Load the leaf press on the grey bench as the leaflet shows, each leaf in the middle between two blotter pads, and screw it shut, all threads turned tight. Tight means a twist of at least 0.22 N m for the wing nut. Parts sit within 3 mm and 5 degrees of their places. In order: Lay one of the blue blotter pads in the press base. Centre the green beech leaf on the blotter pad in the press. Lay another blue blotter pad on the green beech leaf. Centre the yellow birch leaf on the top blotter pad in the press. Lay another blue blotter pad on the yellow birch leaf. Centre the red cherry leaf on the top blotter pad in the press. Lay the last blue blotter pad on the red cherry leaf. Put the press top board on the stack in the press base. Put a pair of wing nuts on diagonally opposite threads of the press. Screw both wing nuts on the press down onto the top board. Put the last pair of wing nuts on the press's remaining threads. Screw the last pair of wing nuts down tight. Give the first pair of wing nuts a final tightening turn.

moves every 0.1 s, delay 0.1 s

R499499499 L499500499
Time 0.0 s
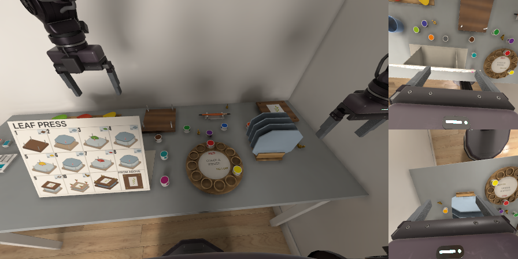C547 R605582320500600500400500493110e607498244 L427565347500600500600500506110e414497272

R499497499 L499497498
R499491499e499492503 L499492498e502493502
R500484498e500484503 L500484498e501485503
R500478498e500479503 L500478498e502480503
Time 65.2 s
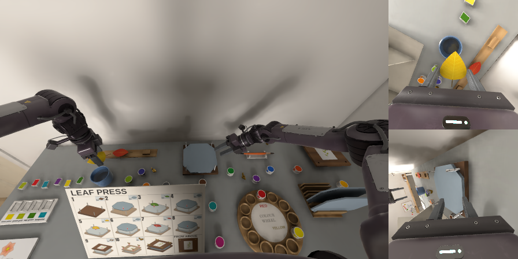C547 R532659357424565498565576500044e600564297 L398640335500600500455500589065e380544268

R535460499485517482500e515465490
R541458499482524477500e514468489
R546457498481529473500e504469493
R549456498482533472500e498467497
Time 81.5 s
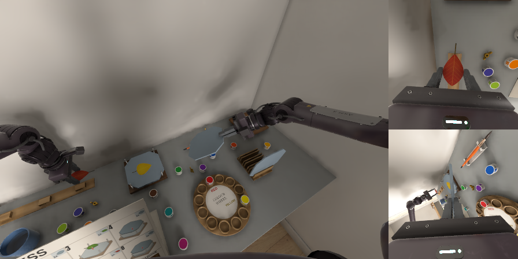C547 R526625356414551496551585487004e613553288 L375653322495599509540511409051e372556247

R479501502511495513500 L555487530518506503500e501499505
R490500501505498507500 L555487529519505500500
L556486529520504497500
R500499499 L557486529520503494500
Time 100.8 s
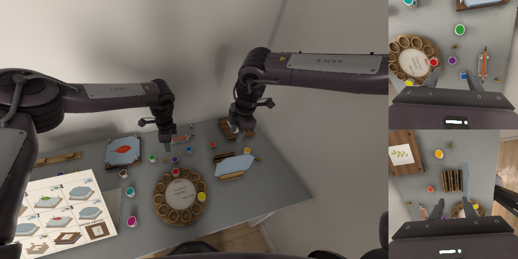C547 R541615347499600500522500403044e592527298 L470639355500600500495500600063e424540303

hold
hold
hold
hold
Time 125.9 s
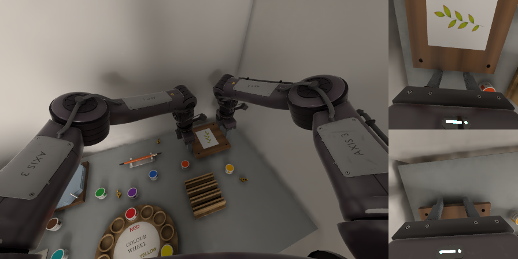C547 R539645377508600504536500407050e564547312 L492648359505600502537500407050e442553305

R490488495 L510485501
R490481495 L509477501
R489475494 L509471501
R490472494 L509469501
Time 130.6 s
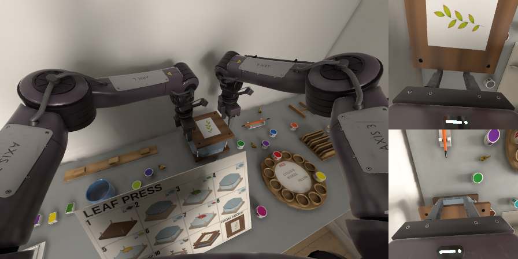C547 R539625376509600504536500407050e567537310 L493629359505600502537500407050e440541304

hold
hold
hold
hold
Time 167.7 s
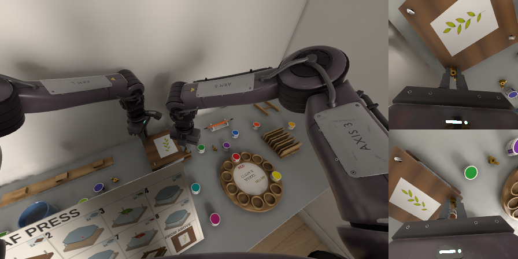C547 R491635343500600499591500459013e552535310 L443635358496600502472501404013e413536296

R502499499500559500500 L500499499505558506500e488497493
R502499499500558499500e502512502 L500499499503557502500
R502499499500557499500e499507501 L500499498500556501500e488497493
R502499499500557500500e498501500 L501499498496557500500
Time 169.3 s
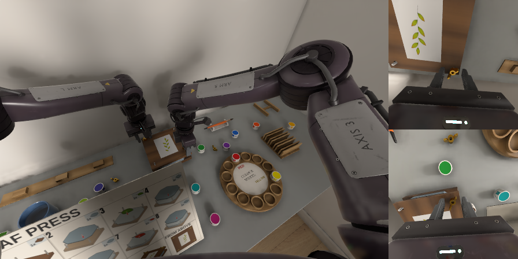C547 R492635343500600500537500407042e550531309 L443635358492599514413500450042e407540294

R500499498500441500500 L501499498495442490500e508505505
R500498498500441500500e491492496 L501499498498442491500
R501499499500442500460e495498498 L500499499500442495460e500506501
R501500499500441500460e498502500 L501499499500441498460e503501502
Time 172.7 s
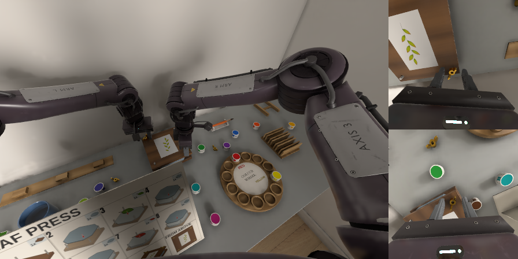C547 R492635343500600500517500401042e552535310 L443634358495599516405500469042e404540291

R501500499500442501500 L501499499496442497500e522504513
R500500498500441501500 L501500498495442493500e519499510
R501499499501441500500 L501499498495442490500
R500499499501441500500 L501498498497442491500e502506502
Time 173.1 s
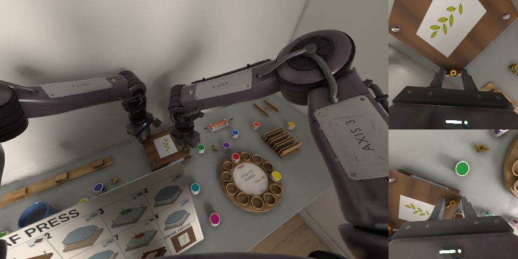C547 R491635343500600499581500441042e548528307 L442635358492600505453501412042e410541295

R500499499500441500460e493496497 L500499498499442495460e501504501
R501499498500441500460e498502501 L501498499501441498460e502501500
R502499499500443501460e500504502 L501499499501442500460
R502499499500462500500 L501499499500462500500
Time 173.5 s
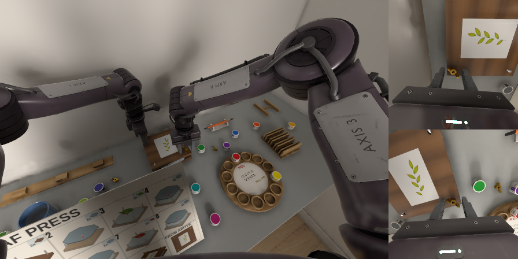C547 R492635343500600500593500537042e546525306 L443634358500600500549500413038e410542295

R501500499500485500500 L501500498500485500469
R500499499500497500469
hold
hold
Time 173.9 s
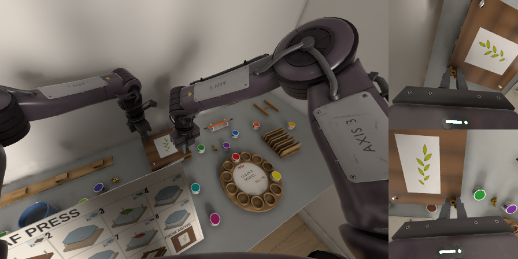C547 R491635343500600500581500558013e546524306 L443635358500600500569500427013e409544295

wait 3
R501499499500525500500e510518508 L500499499500525500500e507494503
R501499499500550500500 L500499499500550500500
R501499499500558500500 L500499499500559502500
R502499499500559500500 L500499499500560503500
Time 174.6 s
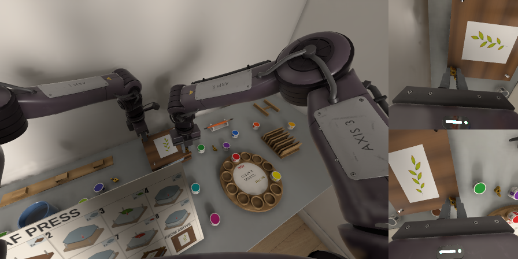C547 R491635343500600500597500525013e549530308 L443635358500600500538500408013e410541295

R502499499500559500500 L500499499501559508500e516484504
R502499499500559500500e503513503 L500499499504557511500
R502499499500559500500 L500499499506558510500e499491497
R502499499500559500500 L500499499505559506500e487498493
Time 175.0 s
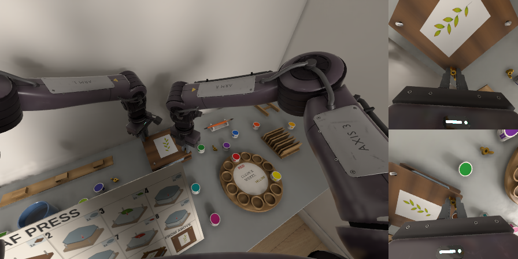C547 R491635343500600500580500440013e553537310 L443634358492600505452500412013e414534295

R502499499500558500500e502511502 L500499499503557503500
R502499499500557500500e499504501 L500499499501556501500e488497492
R502499498500557500500e498501500 L500499499496557500500
R502499498500558500529e497500500 L500499499492557501529
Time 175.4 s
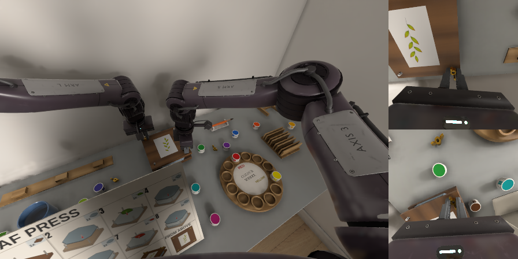C547 R491635343500600500515500401013e554540311 L443634358495599515404500471013e407532291

R502499498500558500500e498501500 L500499498491556503500
R502499498500553500500e497502500 L500499499491553505500e527497513
R502499498499517500500 L501500499497517502500e503516507
R502498498499471500500 L502499499505472497500e476526496
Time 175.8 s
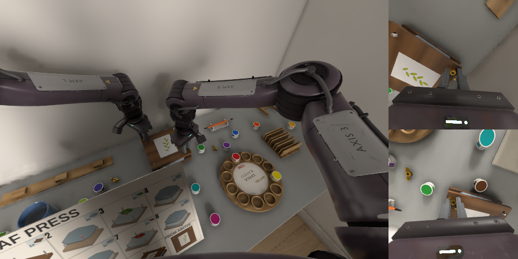C547 R491635343500600500434500425013e554540311 L443634358503600504415500553017e414529294

R500498497500446500500 L498499498509448497500
R499499497501441500500 L499498498510442498500
R501500499500441500500 L501499499507441499500
R502500500500441500500 L502499500503441500500
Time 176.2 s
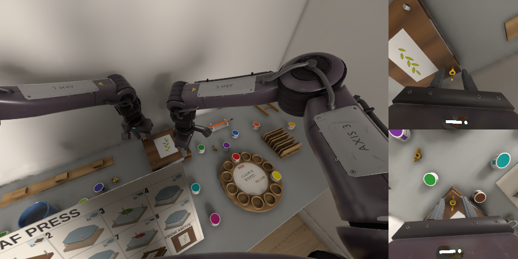C547 R492635343500600500482500402042e553536310 L443635358500599514400499503042e404537291

R501500500500441500500 L502500500499442499500e521506514
R501499499500441500500e488484494 L501500499496442497500
R501498498500441501500 L501498498495442494500e517505510
R500499498500441501500 L501499497495442490500e509503505
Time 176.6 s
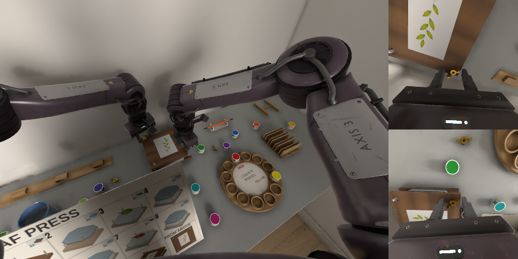C547 R491635343500600500566500425042e548529308 L442635358490599509435500424042e409541295

R500499499500441500500e491494496 L501499498498442491500e502505503
R501499499500441500460e495499499 L500499499500441495460e500507501
R501499499500442500460e499502501 L501499499500441498460e502503501
R502500499500443500460e500504501 L502499499500443499460e503501503
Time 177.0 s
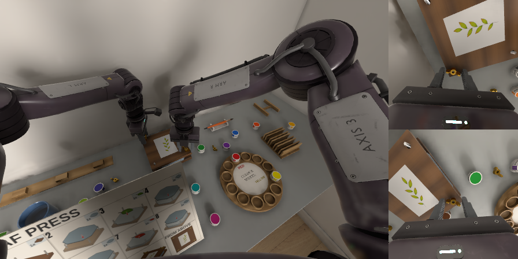C547 R491635343500600500600500494042e546525306 L443635358499600500507500400042e410542295

R502500499500461501500 L502499499500462500460
R501499499500485501467 L500499499500485500500
L501499498500497500500
hold
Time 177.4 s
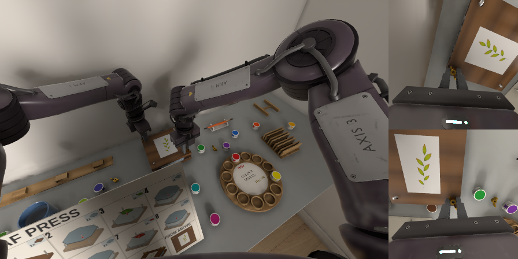C547 R491635343500600499581501558013e546525306 L443635358500600500568500427013e409543295

hold
hold
R501499499501525500500 L501499499500525500500e506494502
R501499499500550500500 L501499499500550500500
R501499499500558500500 L501499498500559501500
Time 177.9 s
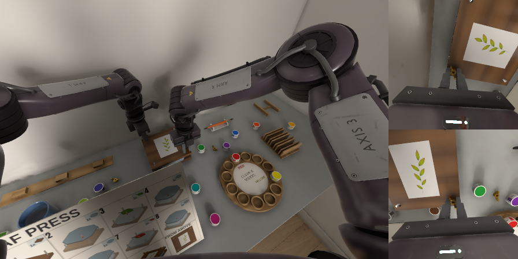C547 R491635343500600500594500535013e547526307 L443635358500600500548500412013e410541295

R502499499500559500500 L501499498500559503500e512487503
R502499499500559500500 L500499498501558508500
R502499499500559500500 L500499498504558511500e509490502
R502499499500559500500 L500499498505558509500e494499497
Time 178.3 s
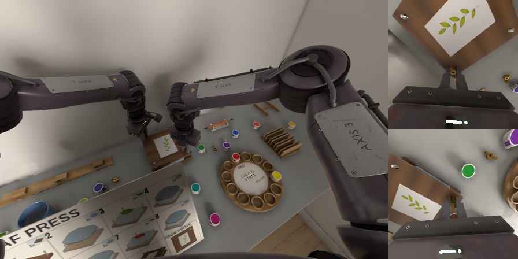C547 R491635342500600500591500459013e552534309 L443634358495600502472500404013e414535296

R502499499500559500500 L500499499505558506500
R501499498500559500500e501511502 L500499499503558503500
R501499498500559500500e499506501 L500499499500559501500
R502499498499559500500e498502500 L500499498496558500500
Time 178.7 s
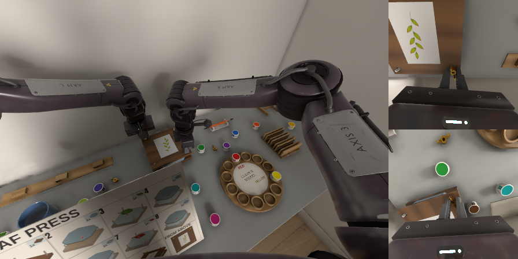C547 R491635343500600500525500403013e554540311 L443635358494599515408500461013e409532292

R502499498499559500529e497501500 L500499498492558501529
R502498498500557500500e497502500 L499499498490557504500e522497511
R502498498500551500500 L499499498491550505500e523504513
R502498498500512500500 L500500499498512502500e498521506
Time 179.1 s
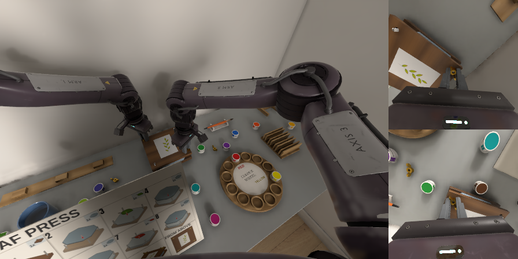C547 R492635343500600500433500426020e554541311 L443635358502600504416500555013e412529293

R500499498500467500500 L500499499505468497500e474531496
R498500498500446500500 L497499498509446496500
R499500498500441500500 L498499499510442498500
R501499499500442500500 L501499500507443500500
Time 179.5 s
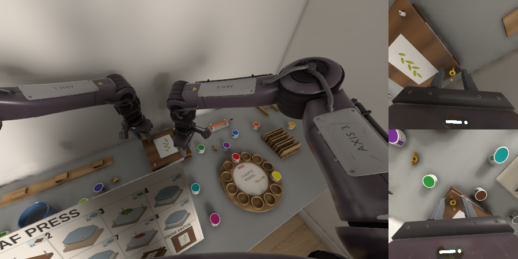C547 R492635343500600500473500404042e554539311 L443635358501599513401500512042e405537291

R503499499500443500500 L503499500503444501500e514506510
R502500499500443500500 L502499500499443499500
R501500499500442500500 L501499499496442497500e522504513
R500499499500441500500 L500500497494442493500e519499510
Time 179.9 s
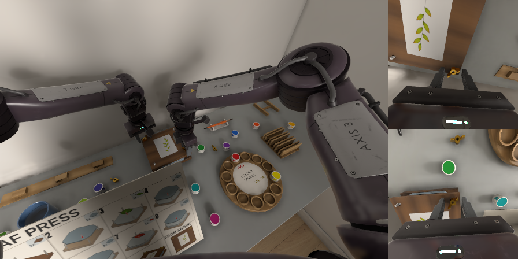C547 R491635343500600500557500418042e551533309 L442635358491599511427501432042e406541294

R500498498500441500500 L501499498495442490500
R501499498500441500500 L501498499498442491500e502506502
R501499499500441501460e493493496 L500499498500442495460e501504501
R501499499500442501460e497499499 L501498499500441498460e502501501
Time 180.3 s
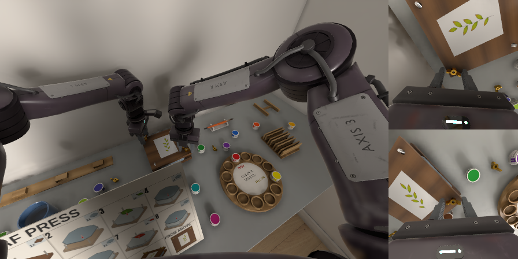C547 R492635343501600500600499494042e547526306 L443635358499600500507500400042e410542296

R502499499500443500460e496500500 L502499499500443500460
R502499499500461500500 L501499499500461500464
R501499499500485500500 L500500499500484500500
R500500499500497500467
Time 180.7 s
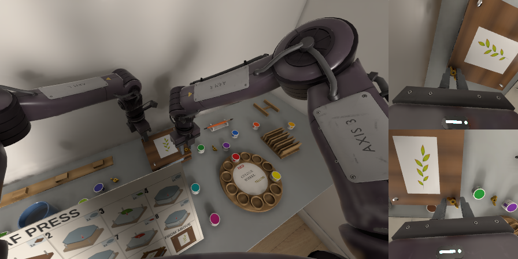C547 R492635343500600500583500556033e545524306 L443635358500600500566500425013e409544295

hold
hold
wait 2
R501500499501526501500e509516507 L500500499500526500500
R501500499501550500500 L500500499500551500500e506489501
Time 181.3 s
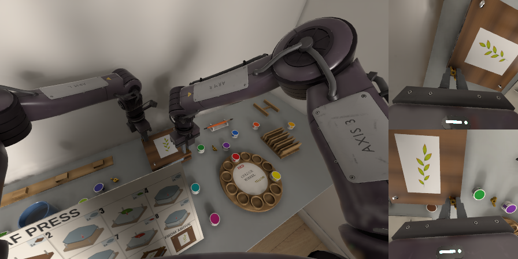C547 R491635343500600500581500559013e545524306 L443635358500600500569500427013e409544296

R501500500500558500500 L499500499500559501500
R501500500500559500500 L499500499500560503500
R501500500500560500500 L499500499502559508500
R501500500500559500500 L499500499504559511500
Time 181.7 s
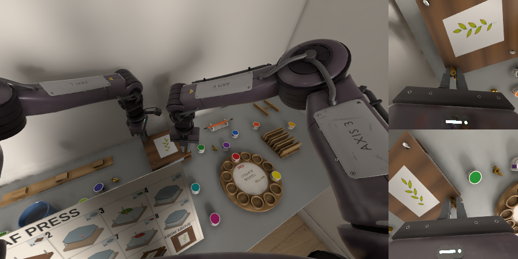C547 R491635343500600500600500492013e550532309 L443635358500600500506500400013e412539296

R502500499500559500500e504513503 L499500499506559510500
R502500499500559500500 L499500499506558506500e488495493
R502500499500558500500 L499500499503558503500
R502499499500557500500e502511502 L499500499500557501500
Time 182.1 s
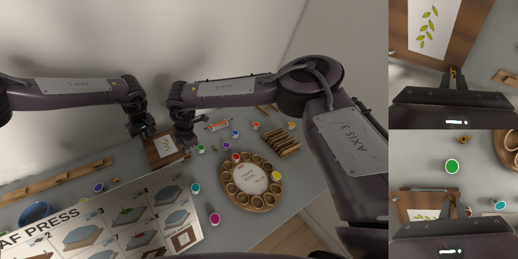C547 R491635343500600500546500411013e553539311 L443635358492599513419501441013e410533294

R502499499500558500500e498501500 L500500499497557501500
R502499499500558500529e498501500 L500500499493558501529
R502499498500557500500e498500500 L500500499490557503500
R502499498500554500500e498501500 L500499499491553505500e525502514
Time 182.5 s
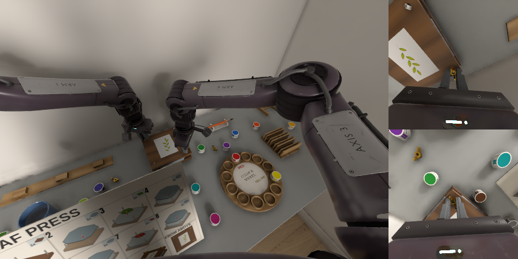C547 R491635343500600500472500404013e554541311 L443635358502599513401500513013e409529292

R502499498500517500500 L501500499497517502500e499520506
R501499498500471500500 L501500499505471498500e476528496
R499499498500447500500 L498499498509447497500
R499499498500441500500 L499498498510443498500
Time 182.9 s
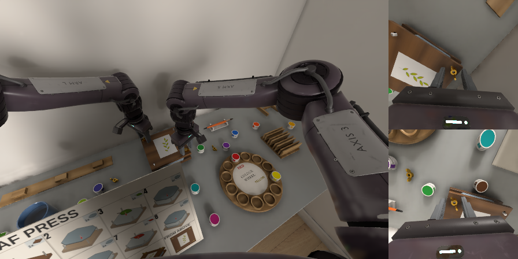C547 R491635343500600500441500419042e553539311 L443635358503600506411500545042e408534293

R501499499500441500500 L501499499507442500500
R502499499500441500500 L502499500503441500500e511510509
R502500499500441500500 L502500500499441499500e520505513
R501500500500441501500 L501500499496441497500
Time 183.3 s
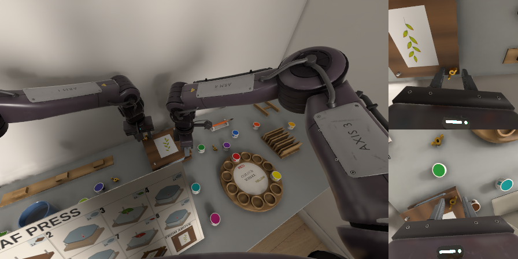C547 R492635343500600500527500404042e551533310 L443635358493599515409500459042e405540293

R500499499500441501500 L500499498495442493500e516507510
R500499498500441500500 L501499497495443490500e509503505
R500499498500441500500 L501498498498442492500e503504502
R501499499500441500460e494496498 L501499499500441495460e500506500
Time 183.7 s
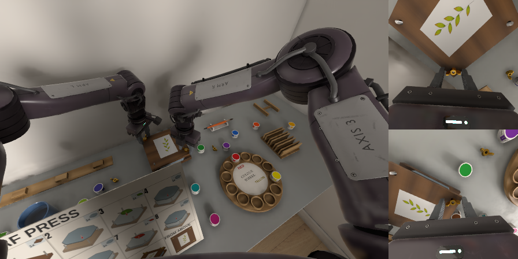C547 R491635343500600500587500451042e547527307 L442635358494600503463500407042e410542295

R502499499500441500460e499503501 L501499499500441498460e501502501
R502500499500443501460e500504502 L501499499500443499460
R501500499500462501500 L501499499500462500500
R501499499500485500467 L500500498500485500471
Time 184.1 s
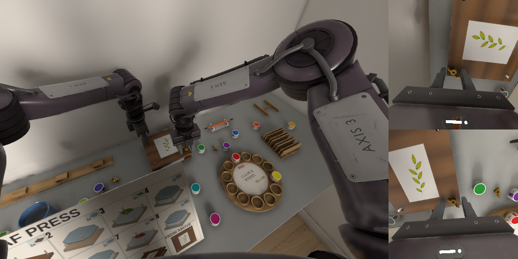C547 R492635343500600500593500537041e546525306 L443635358500600500549500413036e410543295

hold
R501499499 L500499499
hold
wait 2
R501499499501525500500e510519508 L500499499500525501500
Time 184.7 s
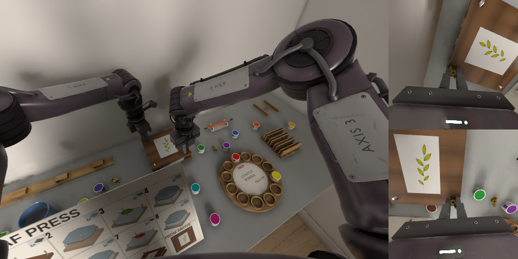C547 R491636343500600499581500558013e546525306 L443635358500600500568499427013e409544295

R501499499501550500500 L500499499500550501500e508488502
R501499500500558500500 L500499499500559501500
R501499500500559500500 L500499499500559503500
R501499499500560500500 L500499499502559508500
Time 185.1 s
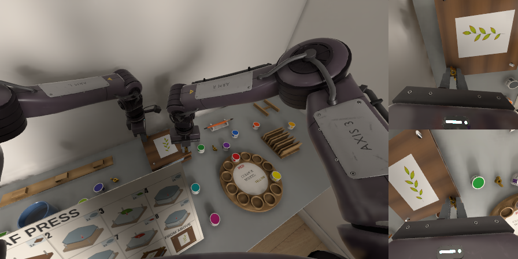C547 R491635343500600500600500503013e550532309 L443635358500600500516500401013e410540295

R501499499500559500500e504513503 L500499499504558511500
R502499499500559500500 L500499499505558510500
R502499499500559500500e503514503 L500499499505558506500
R502499499500559500500e502511502 L500499499503558502500e487492491
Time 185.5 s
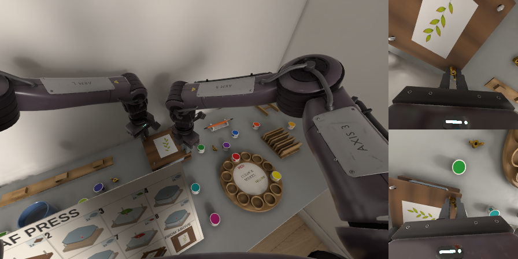C547 R491635343500600500565500424013e553538311 L443635358490599509433500425013e413533295

R502499498500559500500e499505501 L500499499500559501500
R502499498500559500500e499501500 L500499499496559500500
R502499498500559500529e497500500 L500499498492558501529
R502499498500558500500e496499500 L500499498491556504500e519501510
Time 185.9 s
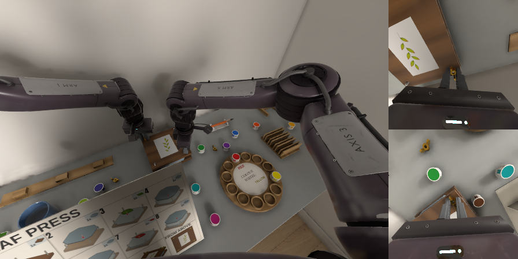C547 R491636343500600500480500402013e554541311 L443635358501599514400500505013e409529292

R502499498500551500500e497500500 L500499498491550505500e520509513
R502499498500512500500 L501499499497512501500e497523506
R502499498500467500500 L502499499505468497500
R500498498500446500500 L498499498509446497500
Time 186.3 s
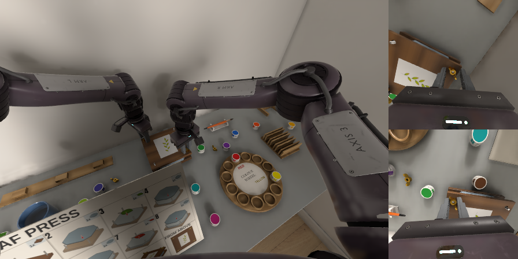C547 R491636343500600500429500430026e554540311 L443635358502600503419500559041e412532294

R500499498500441499500 L499499498510442498500
R501500499500441500500 L501499499507442500500
R501500499500441500500 L502499500503441501500
R502499499500441500500 L503499500499441499500e519509513
